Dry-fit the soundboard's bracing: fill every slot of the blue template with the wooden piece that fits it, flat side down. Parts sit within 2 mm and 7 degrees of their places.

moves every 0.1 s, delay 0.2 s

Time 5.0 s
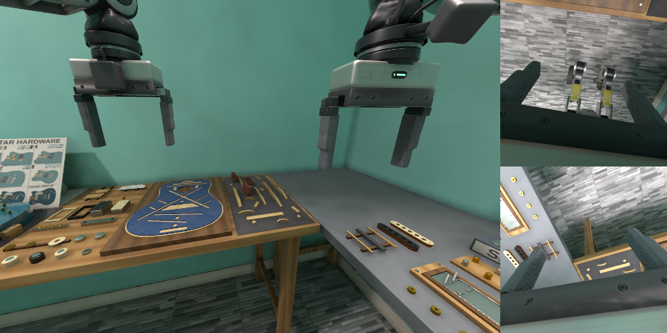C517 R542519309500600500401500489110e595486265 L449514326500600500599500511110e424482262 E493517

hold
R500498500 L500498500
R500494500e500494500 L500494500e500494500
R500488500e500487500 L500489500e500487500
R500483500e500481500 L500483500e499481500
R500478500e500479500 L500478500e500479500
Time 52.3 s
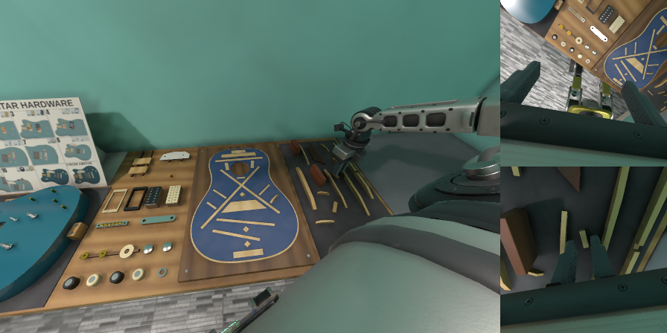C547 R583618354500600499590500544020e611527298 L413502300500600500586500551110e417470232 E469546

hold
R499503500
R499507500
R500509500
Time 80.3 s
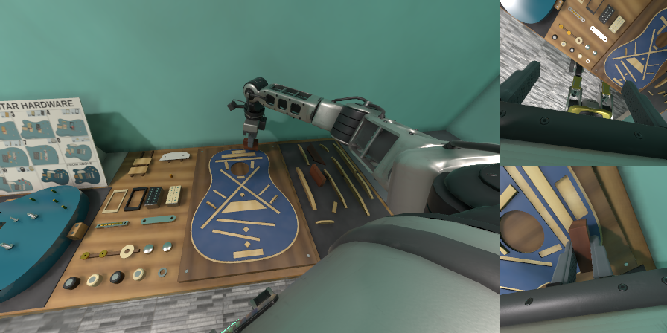C547 R499607382493600507514495599019e557552331 L413502300500600500586500551110e417470231 E469546

R477508504501485500500
R483509503501489500500
R490508502500493500500
hold
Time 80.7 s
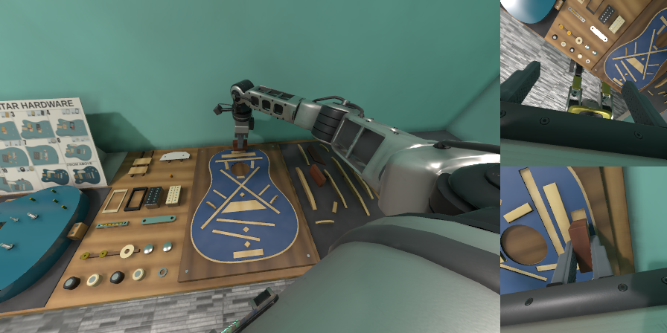C547 R489610384492599506491494599019e547552332 L413502300500600500586500551110e417470231 E469546

R499501500
hold
hold
hold
R501502500
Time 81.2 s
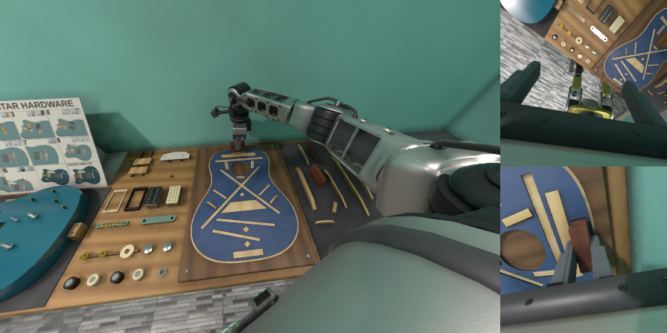C547 R488611384491599505489494599019e545552332 L413502300500600500586500551110e417470231 E469546

R501504500
R500504499
R498502498499500500500
R499502499496500502500
R500503501494500503500
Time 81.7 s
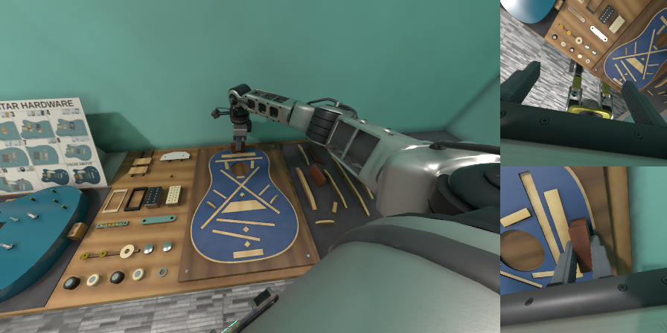C547 R488612384491599505490494599019e545553331 L413502300500600500586500551110e417470232 E469546

R500502501495500502500
R500501500498500501500
hold
hold
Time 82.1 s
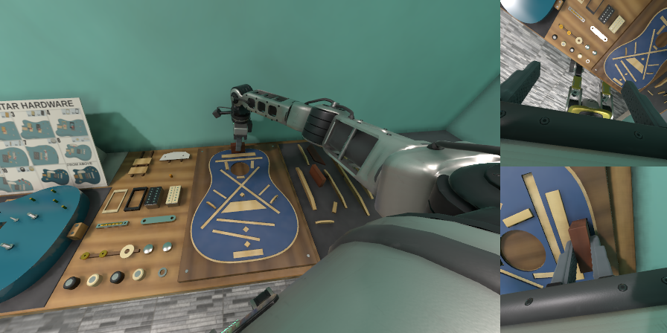C547 R488613384489599499490500599019e543553331 L413502300500600500586500551110e417470231 E469546

R500501500500500500510
R500501500500500500509
R500498500
R500485500
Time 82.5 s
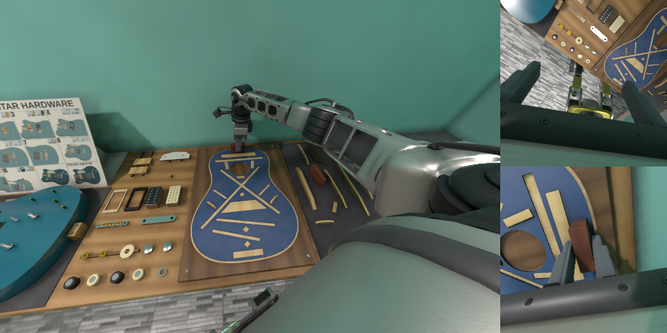C547 R488613384488599499489500599028e543553331 L413502300500600500586500551110e417470231 E469546

R502471500500501500500
R512465498500505500500
R525466496499510499500
R537476494498515499500
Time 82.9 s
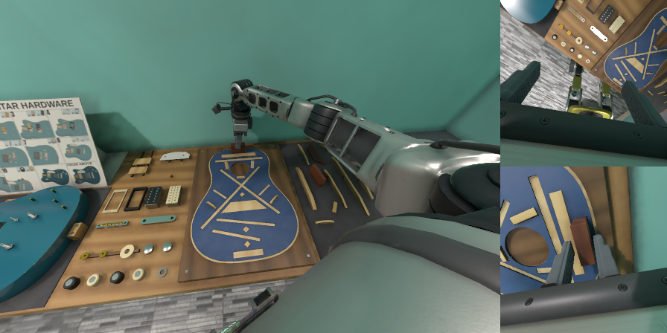C547 R489605384488599499491500600028e547549332 L413502300500600500586500551110e417470231 E469546

R543486493498517499500
R546494493498518498500
R546497493498518498500
R545499493498518498500
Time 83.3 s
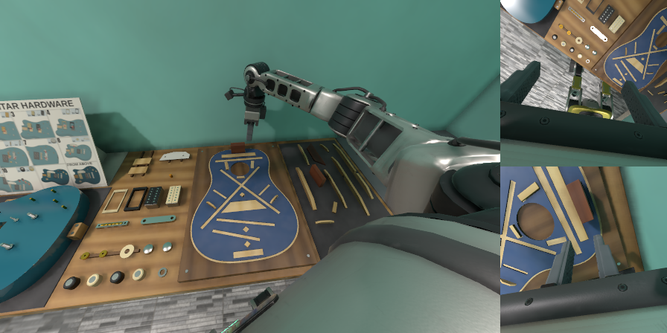C547 R507596381490600500516502599028e564548331 L413502300500600500586500551110e417470232 E469546

R546500492498518498500
R546501492498518499500
R546502493498518499500
R545504493498518498500
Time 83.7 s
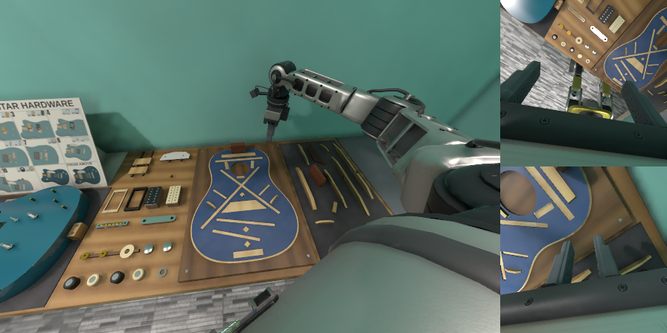C547 R527596377492600500542504591028e580546325 L413502300500600500586500551110e417470231 E469546

R545505493499518498500
R546505493499518499500
R546506493499518499500
R545507493499518498500
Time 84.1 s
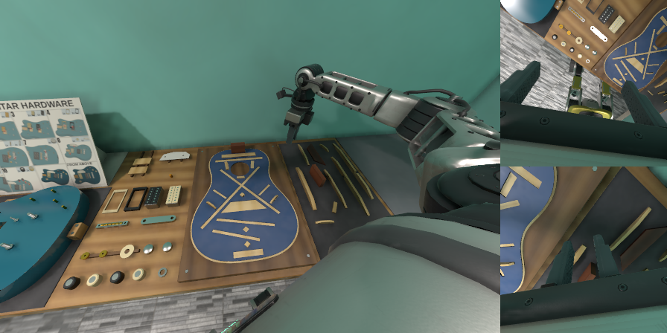C547 R547598374494600500565504576028e593543317 L413502300500600500586500551110e417470232 E469546

R546508493499518498500
R546508492499518498500
R546509492499519499500
R546511493499519499500
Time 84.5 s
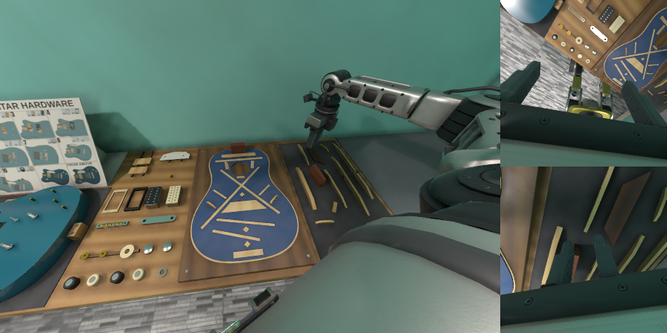C547 R564600371496600500581503559028e603537309 L413502300500600500586500551110e417470231 E469546

R546512493500518498500
R545514493500518498500
R545516493500518499500
R541519494500516499500
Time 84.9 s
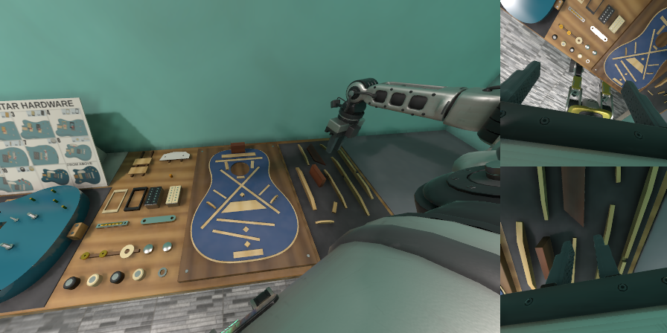C547 R585606368498600500595502531028e608532302 L413502300500600500586500551110e417470232 E469546

R535520495500514498500
R524520496500509499500
R513517497500505499500
R505510499
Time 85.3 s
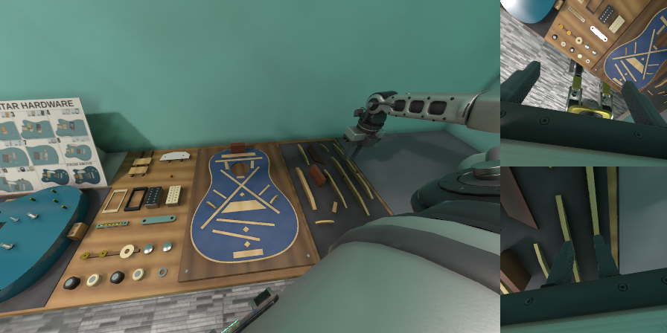C547 R599613366500600500599500512028e610530300 L413502300500600500586500551110e417470231 E469546

hold
R500501500
hold
hold
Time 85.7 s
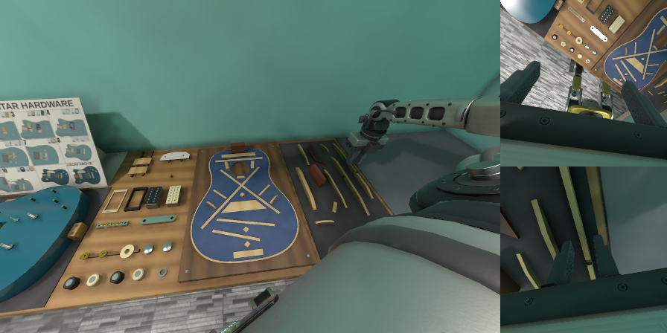C547 R602617365500600500600500510028e609531301 L413502300500600500586500551110e417470231 E469546

hold
R499503500500500500491
R499507500
R500511500
R501512500
